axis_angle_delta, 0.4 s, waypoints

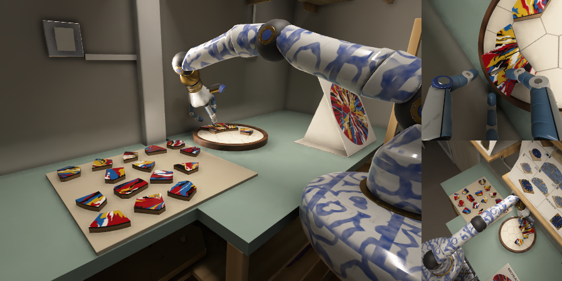R 726 -121 69, 11 -58 -81, -15 79 -59, 55, tips 0 -36 147, 31 18 147, -31 18 147. Base. Camera 28 541 294, 68 -66 -32, -69 -72 1

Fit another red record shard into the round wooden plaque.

position: -2.2 1.2 0.1; rotation: -0.02 0.58 0.82 26.6; gripper: 6.3; thumb: 0.0 -0.4 0.0; index: 0.4 0.2 0.0; middle: -0.4 0.2 0.0
base: 0.0 0.0 0.0
